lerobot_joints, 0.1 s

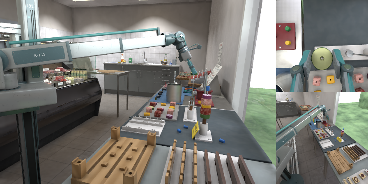R joints -68 99 247 247 -18 -75 -141, 505 931 1070, 43 25 -87, 50 -87 0, 37. Torso joints 632. Base. Camera 1110 -117 1167, -71 67 -20, 68 73 3
{"j1.pos": -67.8, "j2.pos": 98.8, "j3.pos": 247.3, "j4.pos": 246.9, "j5.pos": -18.5, "j6.pos": -74.9, "j7.pos": -140.8, "grip.pos": 39, "t1.pos": 631.9, "forward.pos": 0.0, "left.pos": 0.0, "turn_left.pos": 0.0}

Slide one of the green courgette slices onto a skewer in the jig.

{"j1.pos": -67.8, "j2.pos": 98.3, "j3.pos": 246.8, "j4.pos": 246.5, "j5.pos": -18.5, "j6.pos": -74.5, "j7.pos": -140.7, "grip.pos": 35, "t1.pos": 631.9, "forward.pos": 0.0, "left.pos": 0.0, "turn_left.pos": 0.0}
